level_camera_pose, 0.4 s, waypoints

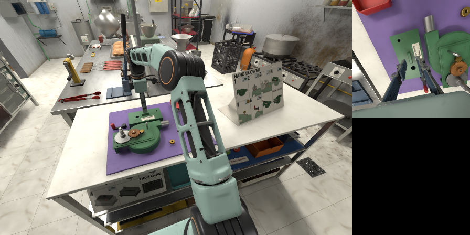R -180 479 630, 0 100 1, 30 1 -95, 32. Base. Camera 589, 0 66 75, 100 0 0
R455620407500600501530501405032 B500500500

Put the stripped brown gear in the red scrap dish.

R452611388500600501530501405032
